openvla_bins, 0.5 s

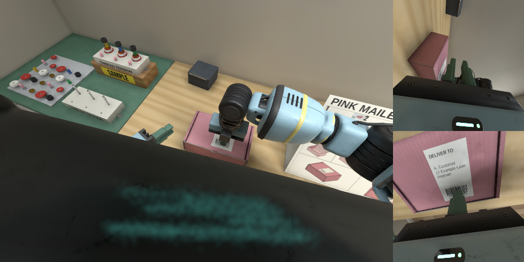R 98 39 589, 0 53 85, 94 29 -18, 0. L -94 -4 562, 69 -56 46, 6 -59 -81, 15. Base. Head 16 58. Camera 612, 0 -53 -85

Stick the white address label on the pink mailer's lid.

128 134 136 128 128 128 3 128 128 128 128 128 128 35 128 128 128 128 128
